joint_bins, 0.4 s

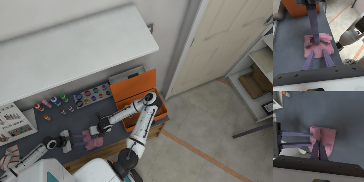R joints 90 67 -124 132 64 -36 94, 341 -149 36, 18 46 -87, -32 -81 -50, 4. L joints 76 19 -102 93 101 -47 -46, 364 -93 26, -21 -53 -82, -93 36 0, 36. Torso joints 357. Base. Camera -14 -242 1281, 31 -26 -91, -65 -76 -1

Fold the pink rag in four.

128 128 128 128 128 128 128 7 125 128 128 126 127 129 126 66 128 128 128 128
